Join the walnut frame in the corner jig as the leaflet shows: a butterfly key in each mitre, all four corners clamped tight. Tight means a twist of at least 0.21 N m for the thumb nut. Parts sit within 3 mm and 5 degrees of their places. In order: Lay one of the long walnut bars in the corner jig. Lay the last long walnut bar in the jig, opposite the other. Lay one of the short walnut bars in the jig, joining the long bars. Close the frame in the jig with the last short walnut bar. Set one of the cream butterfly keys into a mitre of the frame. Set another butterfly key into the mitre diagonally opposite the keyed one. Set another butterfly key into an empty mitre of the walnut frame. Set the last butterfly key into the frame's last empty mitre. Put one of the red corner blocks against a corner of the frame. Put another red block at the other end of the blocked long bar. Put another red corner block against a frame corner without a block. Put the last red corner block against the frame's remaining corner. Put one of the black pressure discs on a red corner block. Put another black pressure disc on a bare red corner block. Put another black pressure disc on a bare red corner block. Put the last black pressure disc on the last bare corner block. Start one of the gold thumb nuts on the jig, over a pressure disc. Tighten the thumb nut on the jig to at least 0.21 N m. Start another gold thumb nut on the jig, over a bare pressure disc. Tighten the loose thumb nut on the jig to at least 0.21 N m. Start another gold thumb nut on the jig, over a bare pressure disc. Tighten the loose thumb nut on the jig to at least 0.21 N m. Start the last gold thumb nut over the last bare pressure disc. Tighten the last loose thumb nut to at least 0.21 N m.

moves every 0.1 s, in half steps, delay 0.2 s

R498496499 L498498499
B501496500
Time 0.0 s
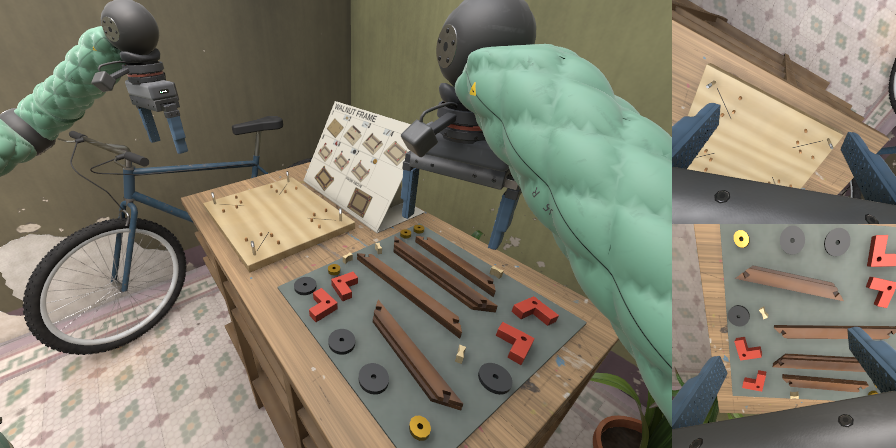C533 R537564342500600500423500563110e553562228 L409560420500600500423500563110e300559453

B502486500
B504473500
B505461500
B507452500
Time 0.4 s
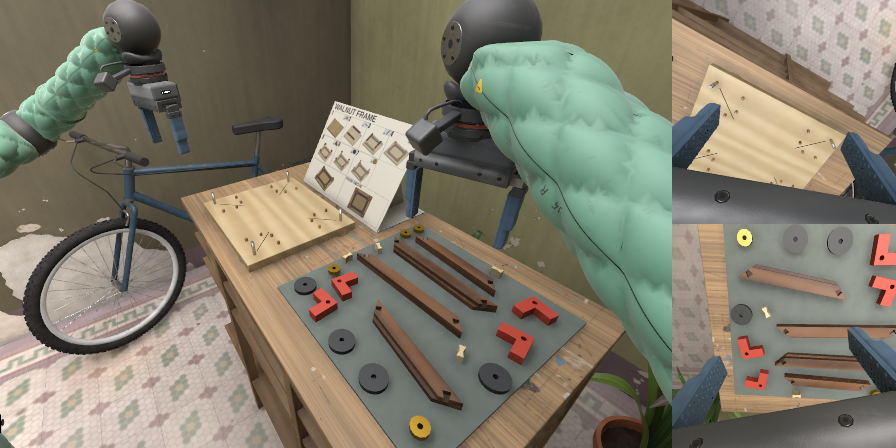C533 R541563340500600500423501563110e558562225 L412560418500600500423501563110e305559450

B507448500
R498498499 B507449500
B506454500
B505462499
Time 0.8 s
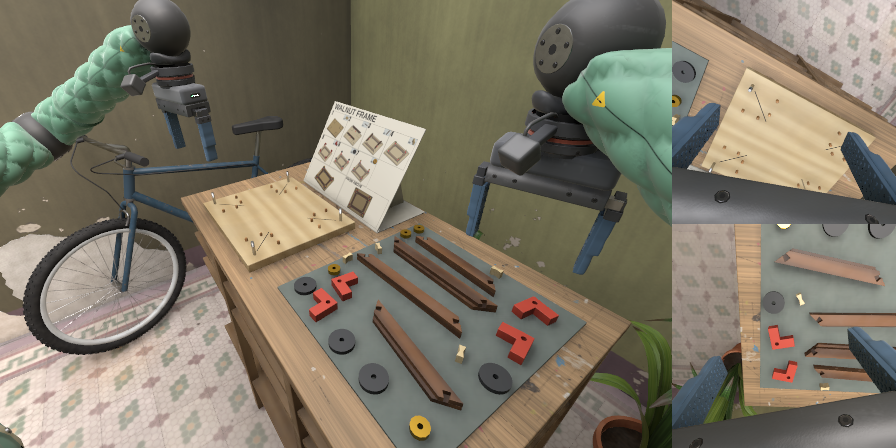C533 R561564327499600500423500564110e576562214 L432559406499600500423499564110e323559439

B504475499
hold
hold
hold
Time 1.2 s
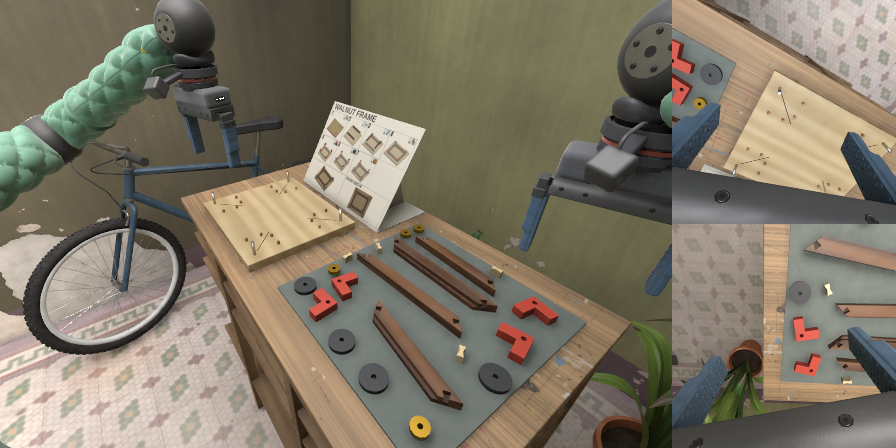C533 R570564321500600500423500563110e585562209 L442559400499600500423499563110e332559433

hold
hold
hold
hold
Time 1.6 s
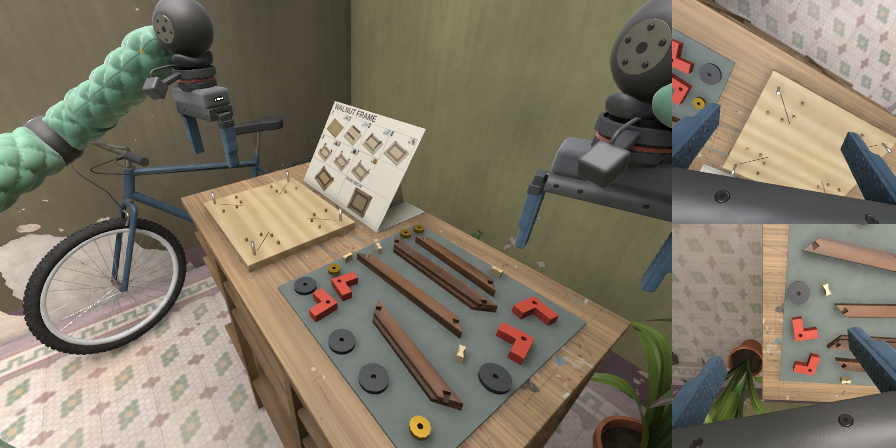C533 R569564322500600500423500564110e585562208 L441560401500600500423500564110e333559433

hold
hold
hold
hold
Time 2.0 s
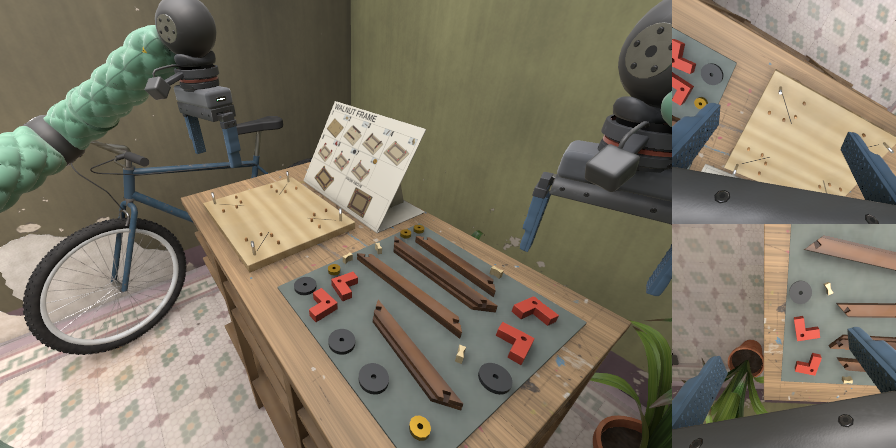C533 R570564322500600500423500564110e585562208 L441560401500600500423500564110e333559433

R503476495e502484506 L516508498500498500500e513492503
R508452490e503462503 L536522496500494500460e520478505
R514426484 L557534495500482500460e530460504
R518410483e495418491 L571544495500468500460e539446506
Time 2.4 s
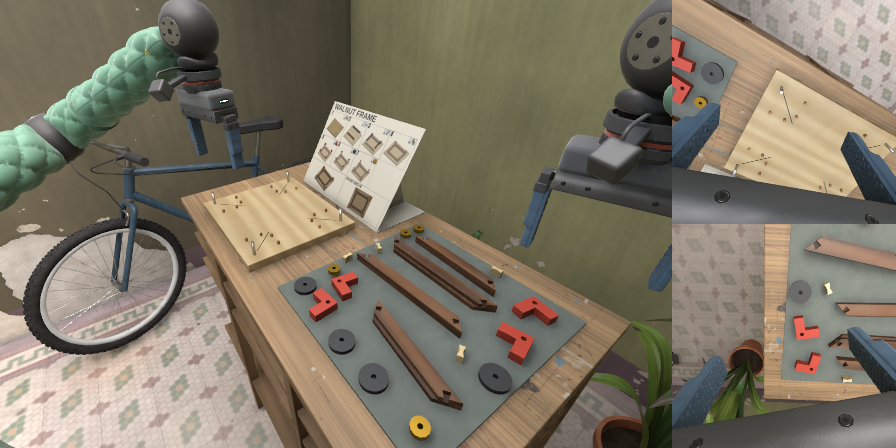C533 R571559321500600500423500564110e585558208 L445562401499600500422500562110e334556434

R520404482e492404488 L578550497501462498500e549442503
R521394480e488400487 L580548497501458498460e562462506
R517400479e487412491 L580550497501456498476e574496506
R518404483e484414494 L584552498499454498500
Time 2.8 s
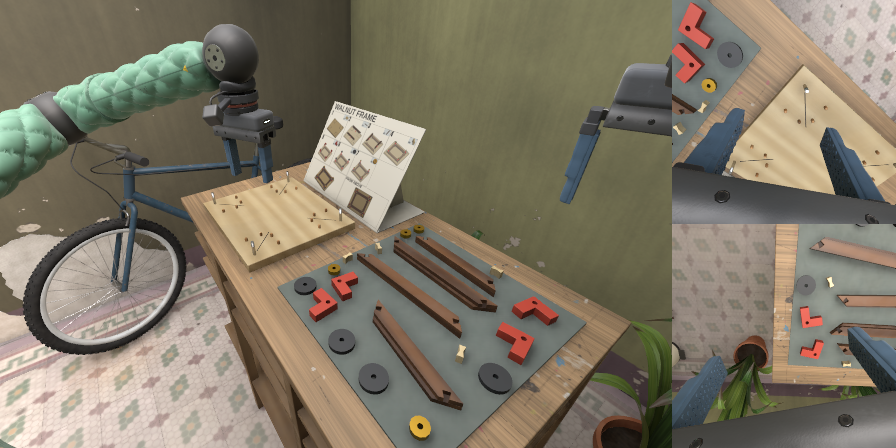C533 R575540317500600500423500564110e583540204 L461572400499600500408499540070e344545434

R519402485e480410495 L593556497499450498500
R518406483e478416496 L596562496501446498500
R512424484e481434499 L604566494501444498500
R505446488e487454504 L612570494501440498500
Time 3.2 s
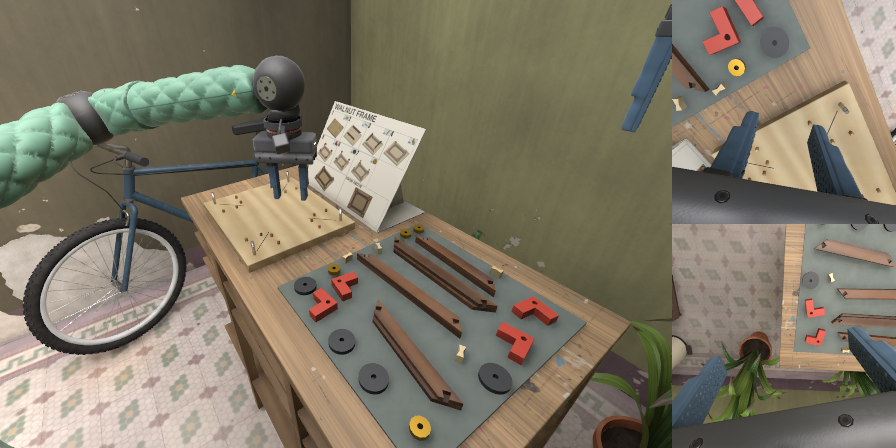C533 R580521314499600500423500563110e579521200 L481585399499600500400499504046e361548435

R500470494e493476506 L621576494499436498500
L617572495499436498500
L609570495501444498500
L596562496501454498500
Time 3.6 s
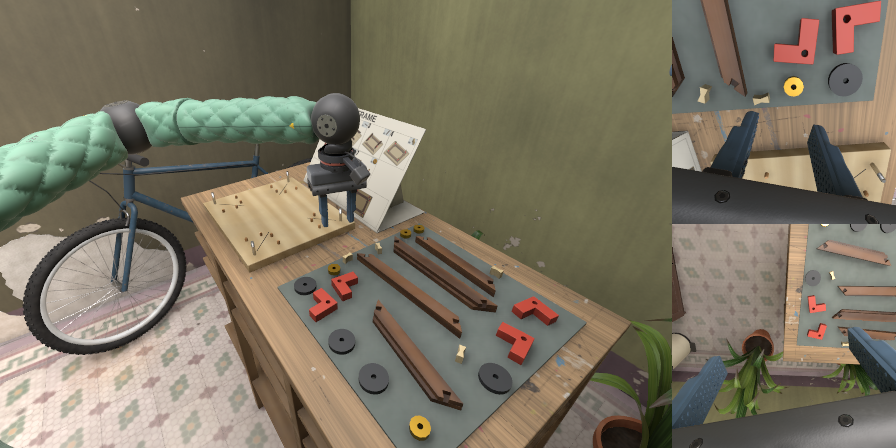C533 R581514312500600500423500564110e577515199 L506601398499600499408499460046e385554433

R494494500 L571544495501472498500
L545526496501486498500
L520510499
hold
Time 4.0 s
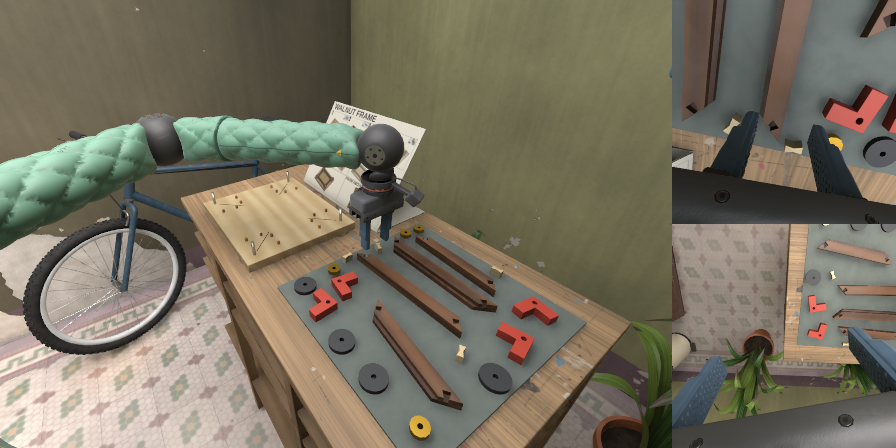C533 R582514312500600500423500564110e577515199 L522611397499600500420499440046e399559429

hold
hold
hold
hold
R496494499 L498496499
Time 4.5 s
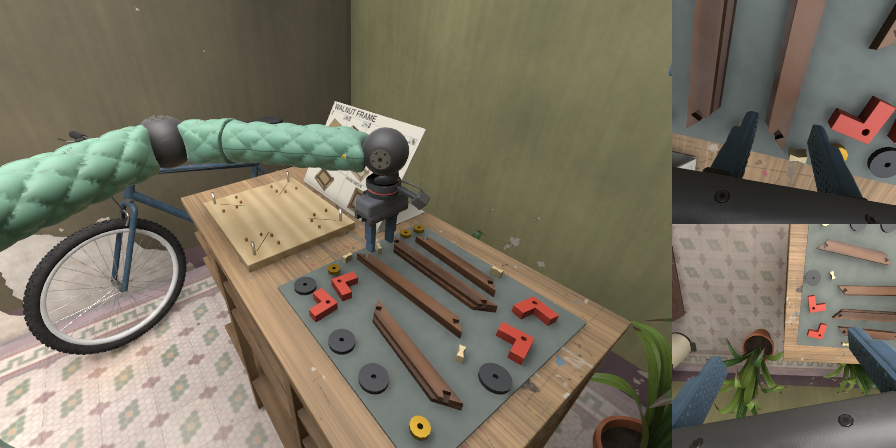C533 R581514312500600500423500564110e577515199 L523612397500600500420500440046e400559429

R494494500 L496494499
hold
hold
hold
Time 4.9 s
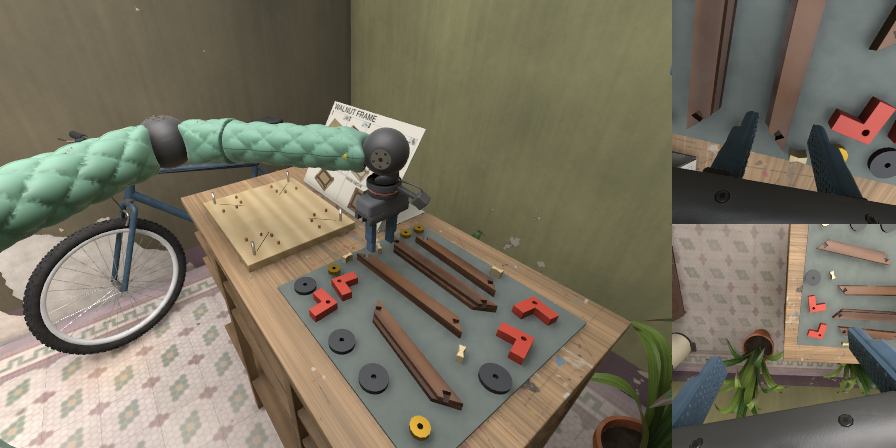C533 R581514312500600500423500564110e577514199 L523611397500600500420500440046e400559429

R496496499 L507502488
L519508472
L534518451
L546528440500502500500
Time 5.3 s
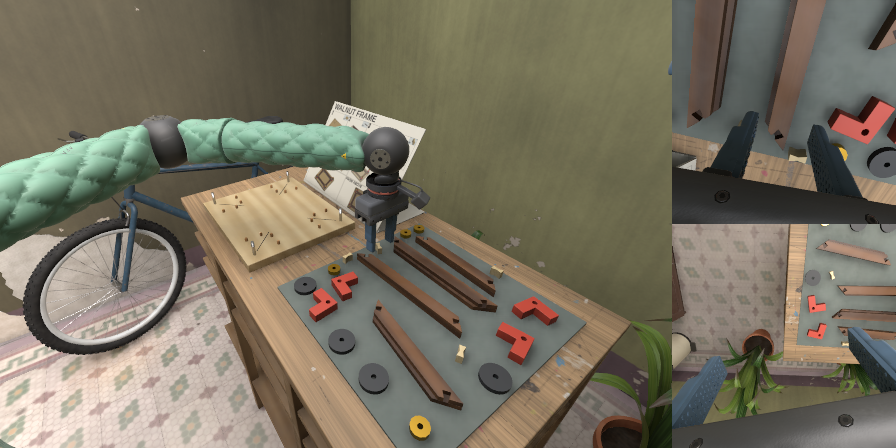C533 R581514312500600500423500564110e577514199 L524612395500600500420500440046e402559428

L547536437
L540542443
L523546465
L508546483
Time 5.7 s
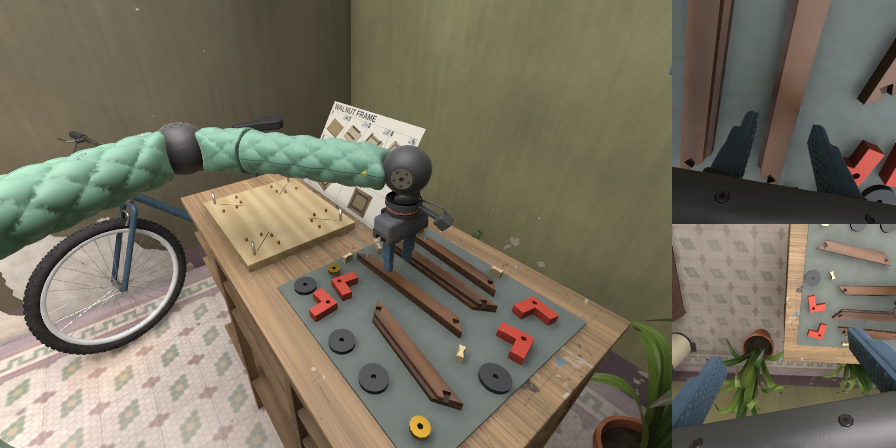C533 R581514312500600500423500564110e577514199 L534619383500600500420500441046e414563423

L499536496
L498524501
L498510501
hold
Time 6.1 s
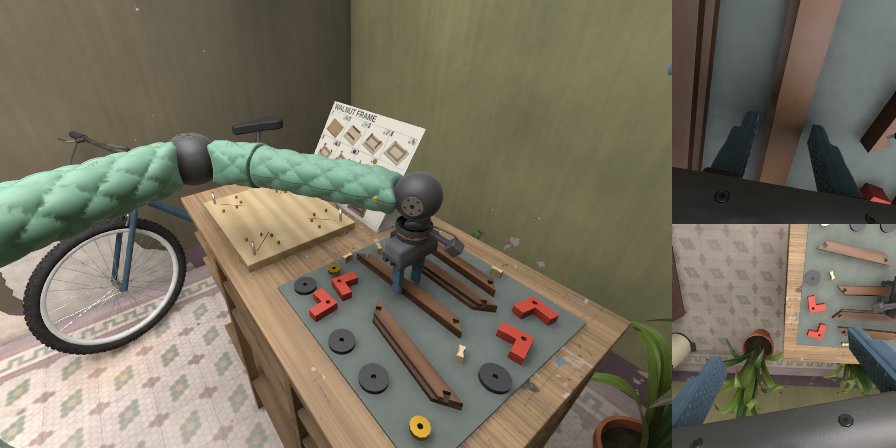C533 R581514312500600500423500564110e577514199 L536628380500600500420500441046e416568421

hold
L496498499500500500460
L496498499500500500460
L496498499500500500460
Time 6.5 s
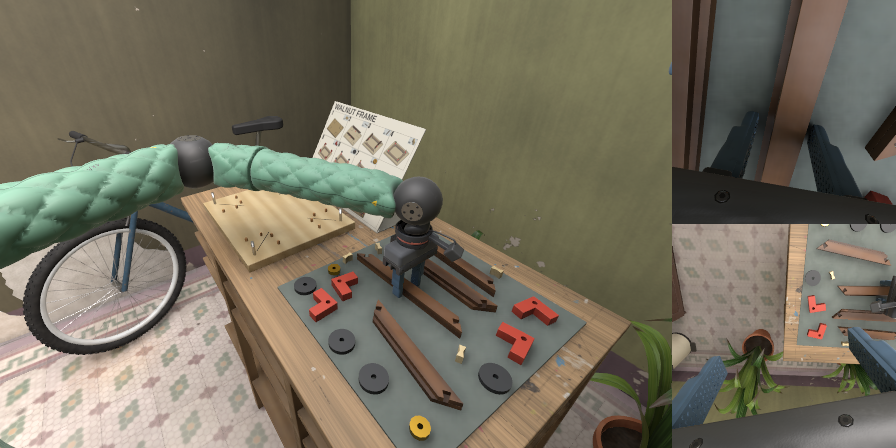C533 R581514312500600500423500564110e577514199 L536629380500600500420500441046e416568421

L498498499500500500468
hold
hold
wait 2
L496478501
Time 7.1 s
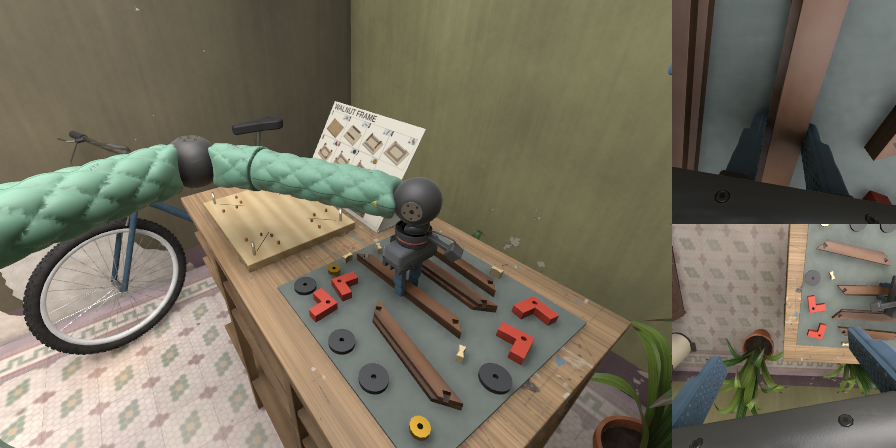C533 R581514312500600500423500564110e577514199 L536629380500600500420500441031e416568421

L492458502
L480438510
L461432517
L440436529
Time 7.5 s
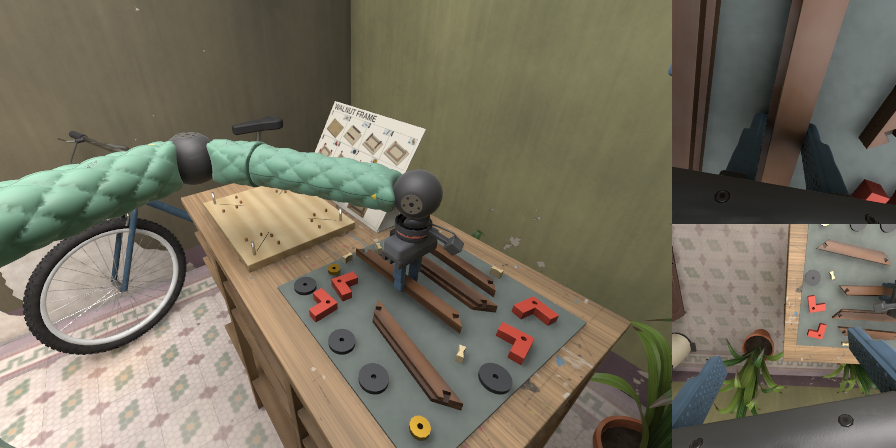C533 R581514312500600500423500564110e577514199 L534622381500600500420500441031e414565422

L423452538e437480526
L404464549e415482532
Re503504510 L385474557498502501500
L374484562
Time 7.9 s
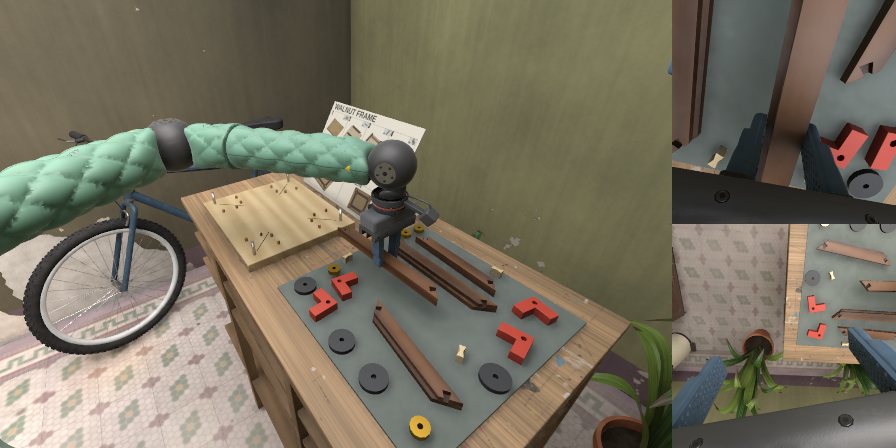C533 R581514312500600500423500564110e577515199 L519612389500600501420501441031e399559429

L374488562
L370500563501502502500
L371496567
L369496567
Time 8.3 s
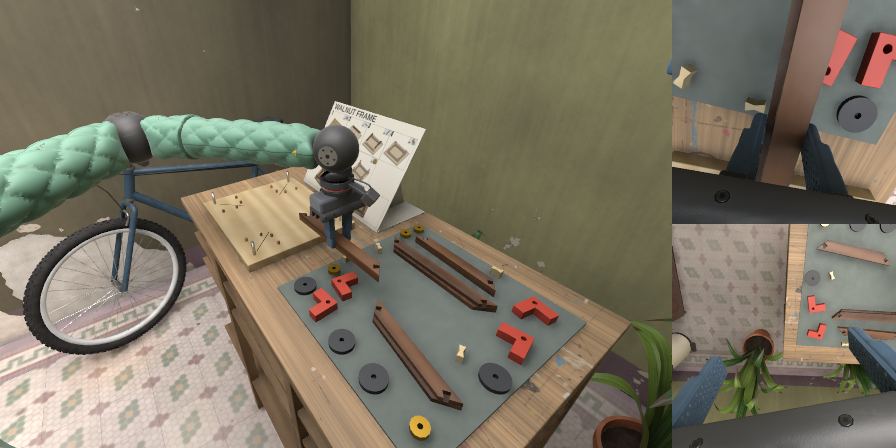C533 R581514312500600500423500564110e577514199 L493610402500600500419500442031e371558435

L369496565
L372496562500502500500
L372496564e377500484
L378498561e386500477
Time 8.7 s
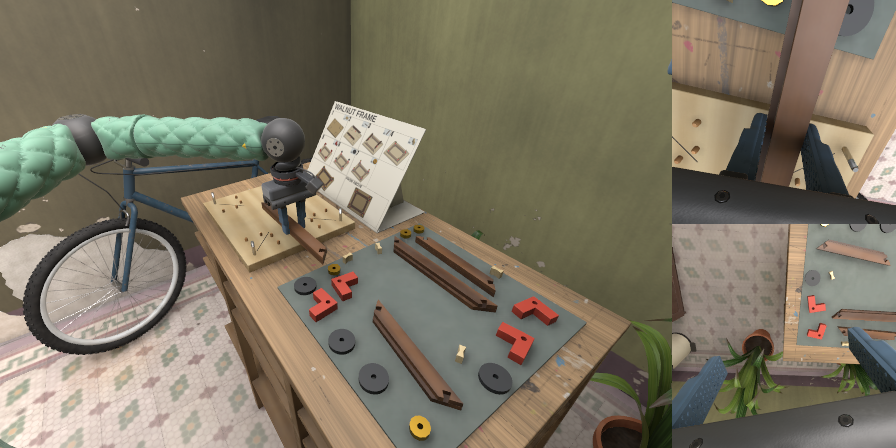C533 R581514312500600500423500564110e577515199 L466610416500600500418501443031e341559435

L393498554499502502500e400502478
L414496542
L445500526
L475496513
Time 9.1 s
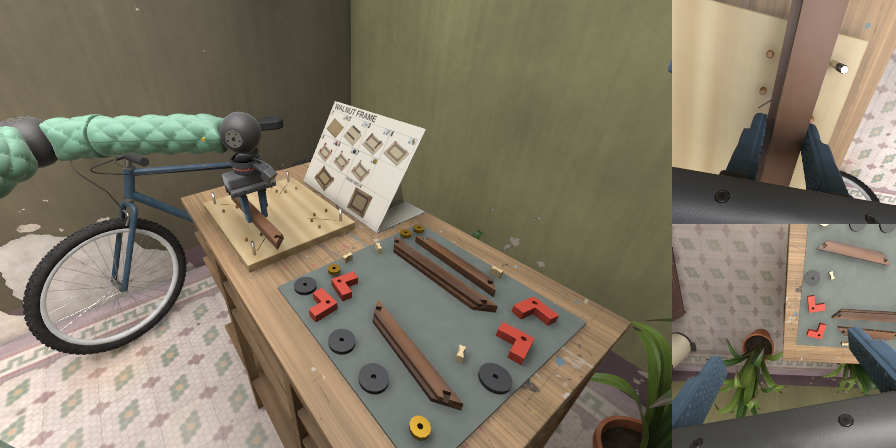C533 R581514312500600500423500564110e577515198 L444610428500600500417500444031e317558430

hold
L499496498
hold
hold
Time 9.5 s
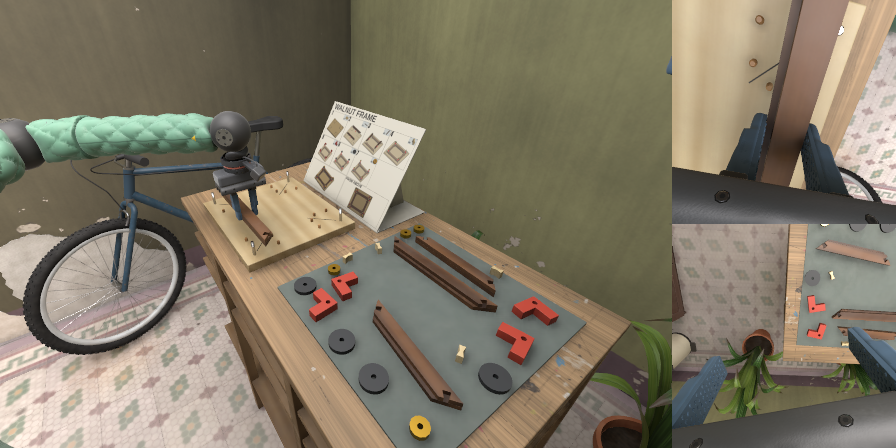C533 R581514312500600500423500564110e577515199 L441610430499600500417499444031e314559429

hold
hold
L499498498
hold
hold
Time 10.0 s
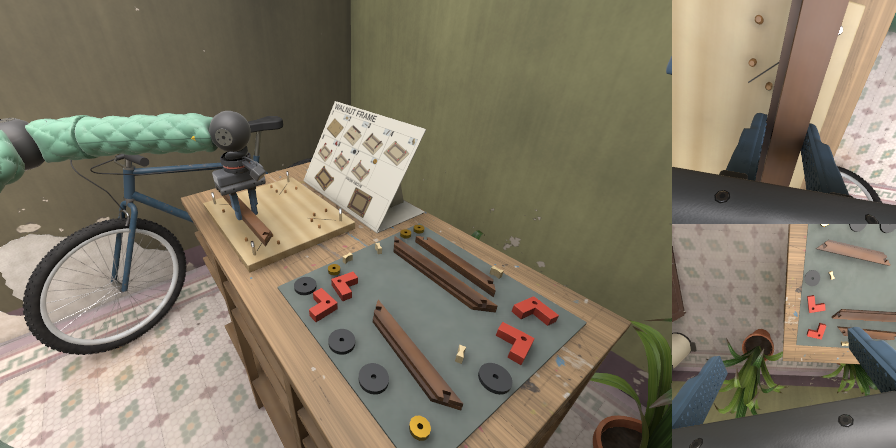C533 R581514312500600500423500564110e577515199 L441610429499600500417499444031e314559429

hold
L487498514
L474500532
L459504553
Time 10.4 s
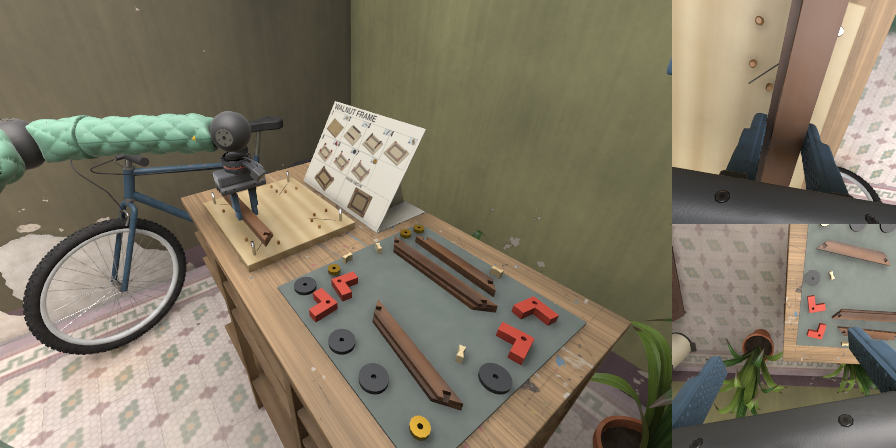C533 R581514312500600500423500564110e577515199 L440610430499600500417499444031e314559428

L450510566501500498500
L458520557
L471528537
L488532516e507504502
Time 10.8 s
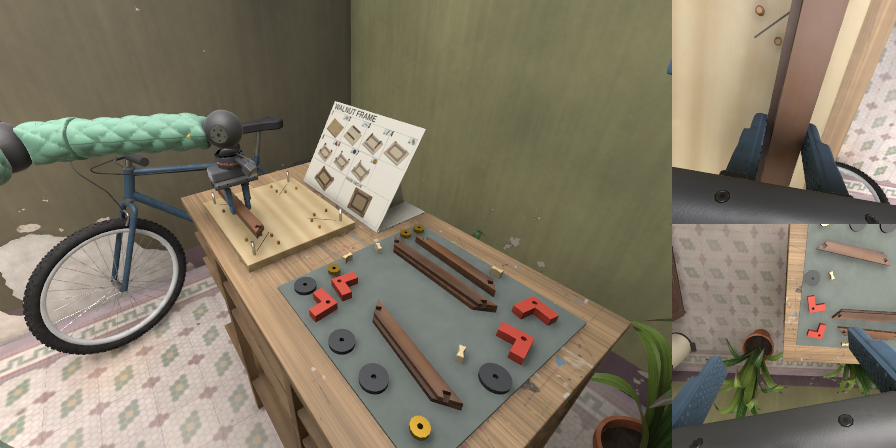C533 R581514312500600500423500564110e577515199 L431613442501600500417500444031e306560425

L497534503e509504504
L499524498e514512505
L499514496e514512505
L498510499e514510505
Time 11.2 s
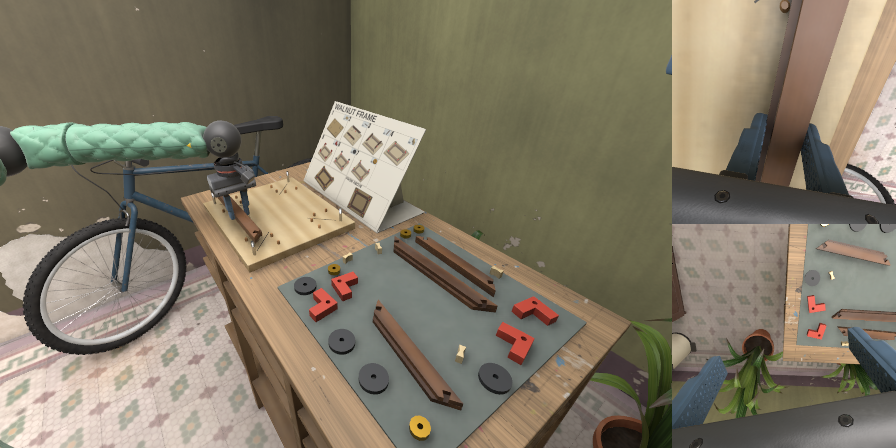C533 R581514312500600500423500564110e577514199 L430620445500600500417500444031e305561425

L499510498e512506505
L499510498
L499510498
hold
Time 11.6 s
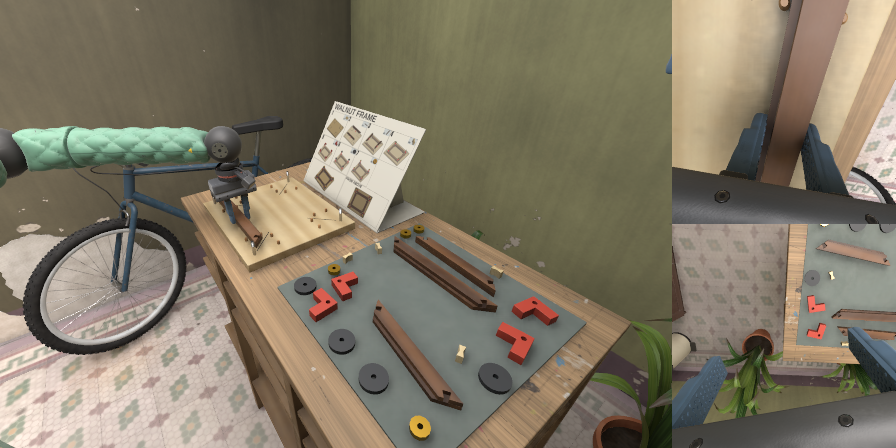C533 R581514312500600500423500564110e577515199 L430623445500600500417500444031e305562425

hold
hold
L498498499500500500514
L498498499500500500509
hold
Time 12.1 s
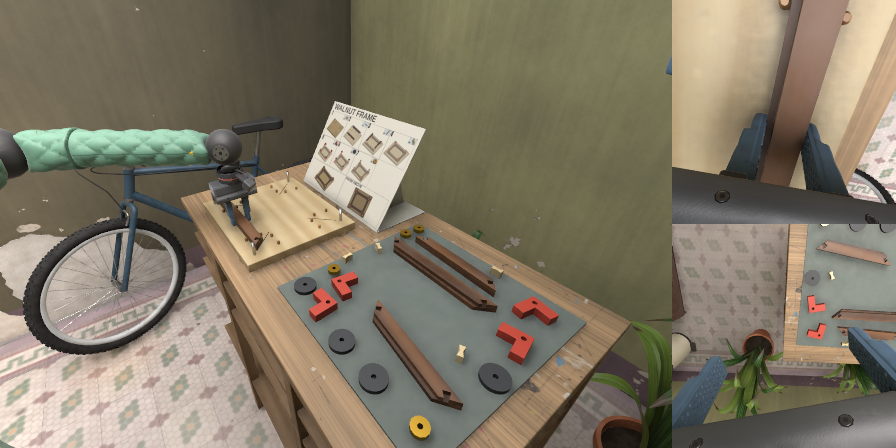C533 R581514312500600500423500564110e577515199 L430624445500600500417500444031e305562425

hold
hold
hold
L499486498
L499468498
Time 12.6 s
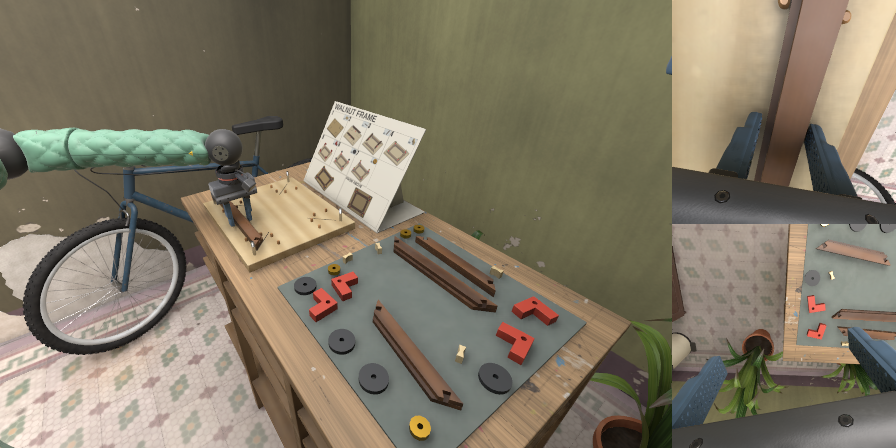C533 R581514312500600500423500564110e577515199 L430624445500600500417500444040e305562425

L501450498
L505442496
L526448491500500500505
L557466480
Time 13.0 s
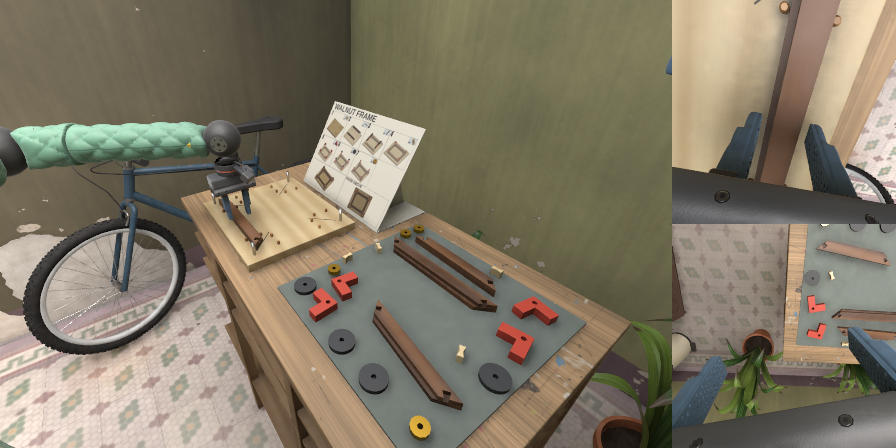C533 R581514312500600500423500564110e577515199 L431616444500600500417501444040e305560425

L591484471e599496535
L617492464e625496538
L630496458e634500536
L629498456
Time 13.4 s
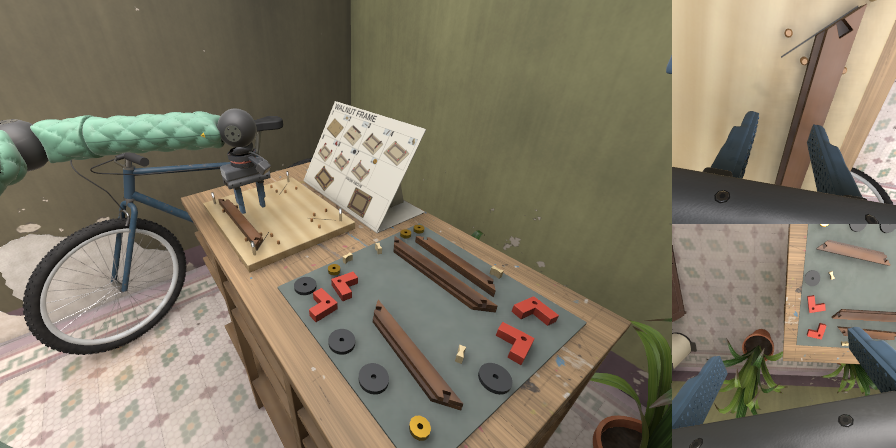C533 R581514312500600500423500564110e577515199 L448611439500600500417500444045e322559431

L633496455
L630494458
L631496458
L630498458e647500499
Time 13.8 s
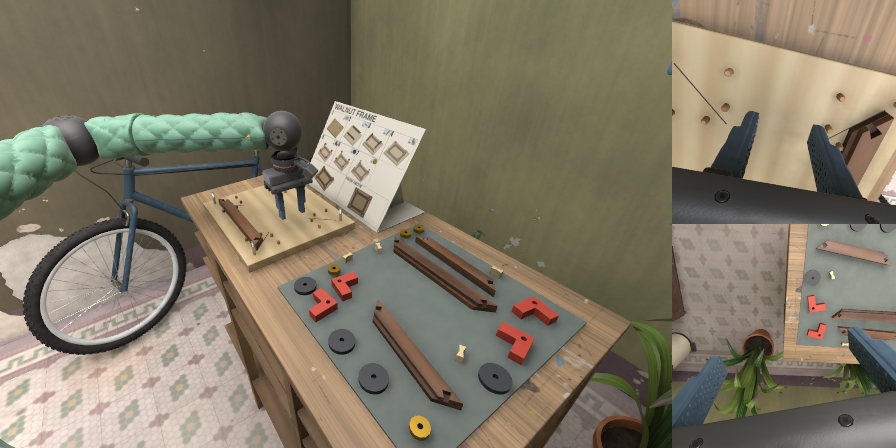C533 R581514312500600500423500564110e577515199 L477611430500600500417500444045e350559435

L630500458
L630498458
L630498460
L628496461
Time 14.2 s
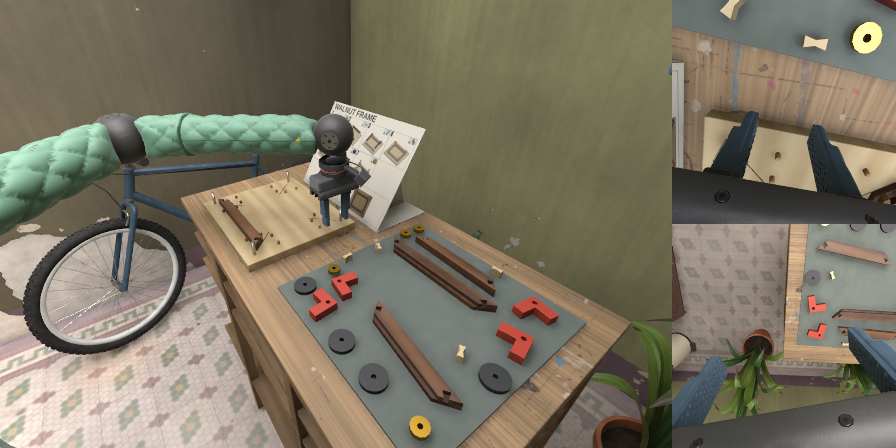C533 R581514312500600500423500564110e577515199 L505612421500600500417499444045e379559434

L626496461
L617496464
L595496470
L564496478
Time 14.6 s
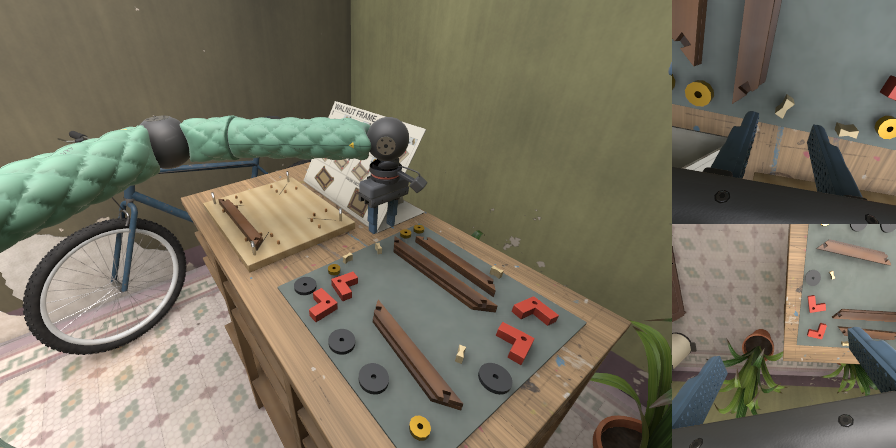C533 R581514312500600500423500564110e577515199 L532612412499600500417499444045e406559426

L537496490
L512496499
hold
L496496499500502500500
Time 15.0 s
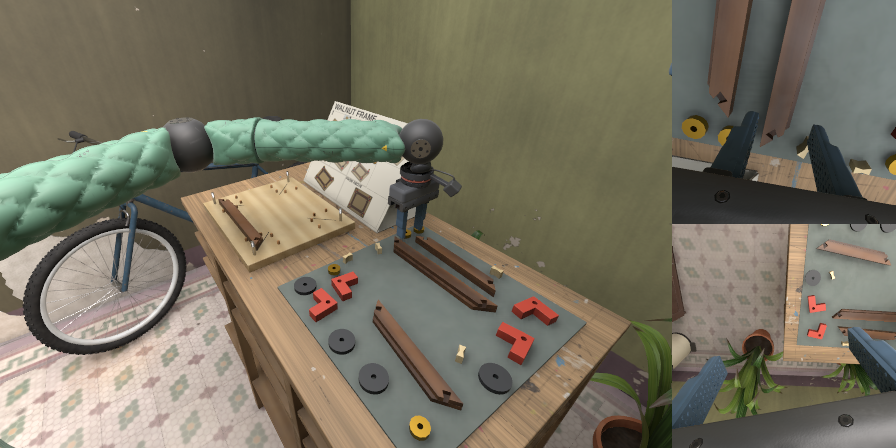C533 R581514312500600500423500564110e576514199 L542612409500600500417500444045e415559422

hold
hold
L509506481
L524514460
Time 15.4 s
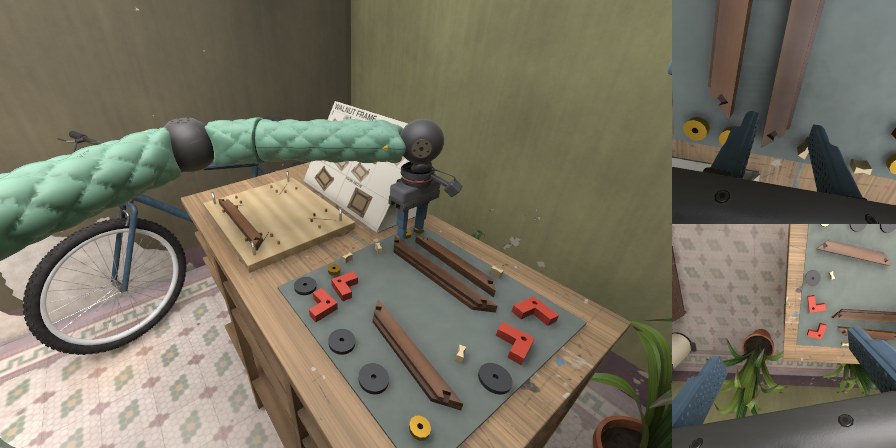C533 R581514312500600500423500564110e576515199 L542612409500600500417500444045e416559422

L542528433
L551538422
L544554432
L524558460
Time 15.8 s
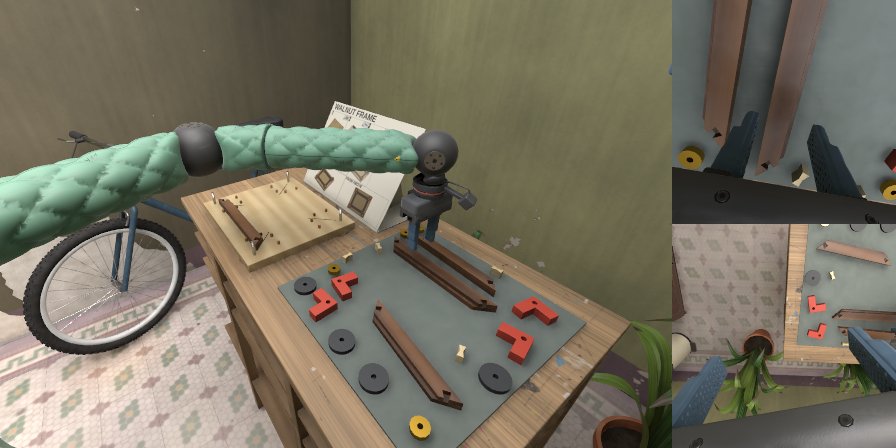C533 R581514312500600500423500564110e577515199 L550617397499600500417500444045e425562417

L506548484
L498532494499500498460
L498514499499500498460
L498504499500500500460
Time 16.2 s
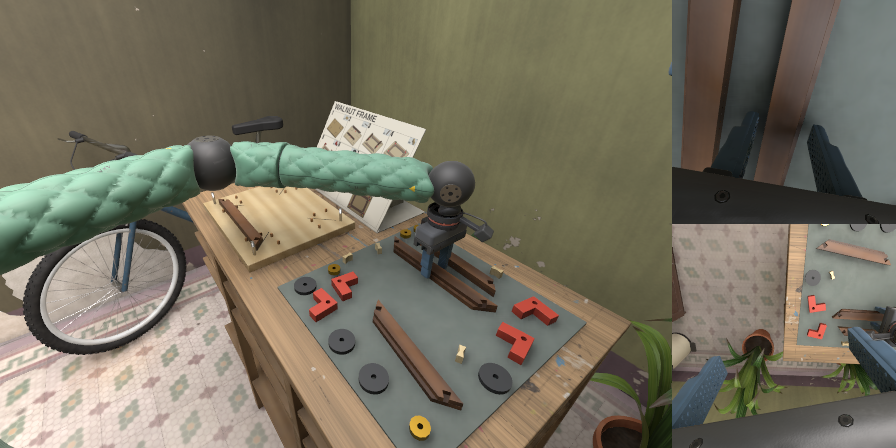C533 R581514312500600500423500564110e577514199 L554628392500600500417500444045e429567415

L498498499500500500469
hold
hold
hold
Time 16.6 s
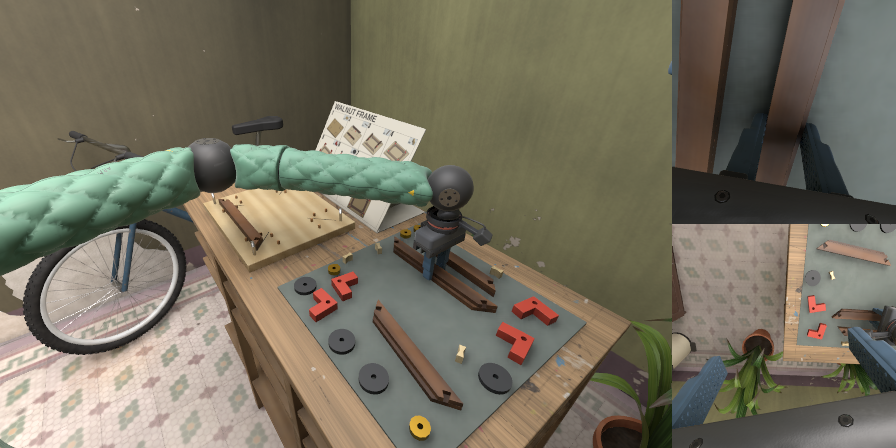C533 R581514312500600500423500564110e576514199 L554629391500600500417500444031e429568415

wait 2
L496482501
L495462504
L485442512
L472436520
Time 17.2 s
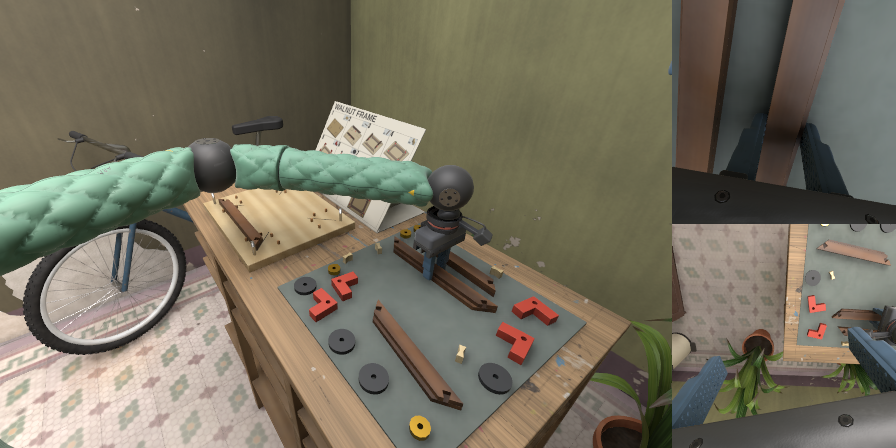C533 R581514312500600500423500564110e577514199 L554627392500600500417500444031e428566415

L456438537
L443448551
L427460568
L415472575
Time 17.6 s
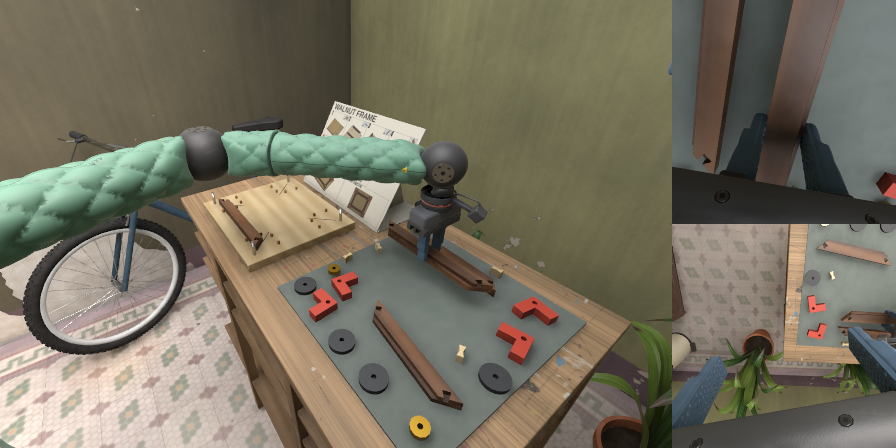C533 R581514312500600500423500564110e576514199 L547615398500600500417500444031e420560420

L407482584
L404488587e417494531
L404494589e418498527
L401494592
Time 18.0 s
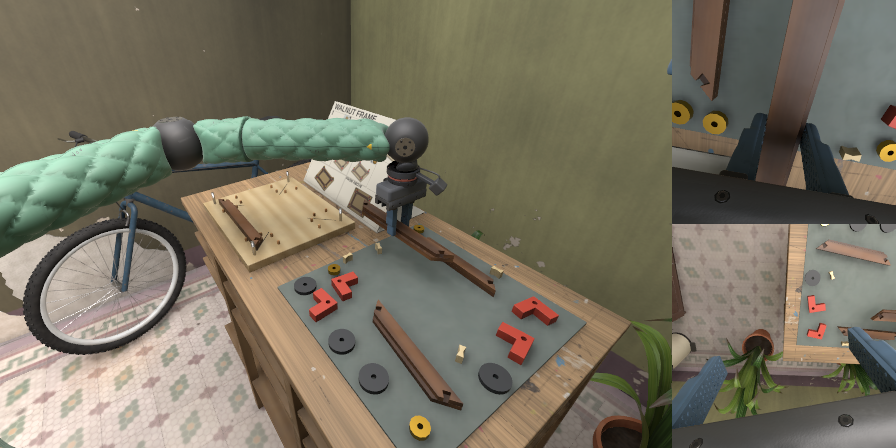C533 R581514312500600500423500564110e576514199 L530611414500600500417500444031e401558428

L400498590500498500500
L404496589
L404496589
L400496590
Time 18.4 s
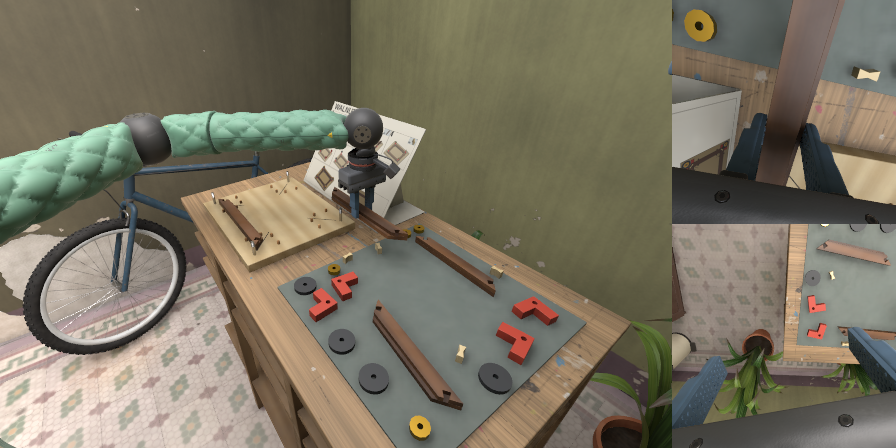C533 R581514312500600500423500564110e577514199 L510610433500600500417500444031e380558434

L408496581
L419496574
L438496554
L461498533
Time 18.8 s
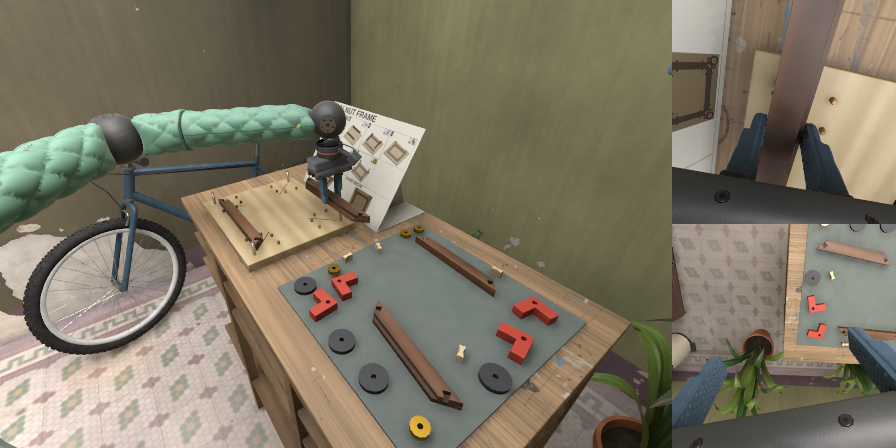C533 R581514312500600500423500564110e577515198 L491610452500600500417500444031e363559435

L481498515
hold
hold
hold
